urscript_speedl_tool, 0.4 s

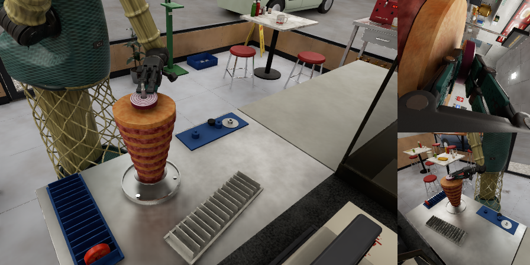R -142 384 694, -3 14 -99, 0 -99 -14, 18. Camera 744, 3 60 80, 100 -5 0

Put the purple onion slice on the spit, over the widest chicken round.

speedl(in_tool([0.000, 0.001, 0.000, 0.00, 0.00, 0.00]), a=5)
rq_move(181)
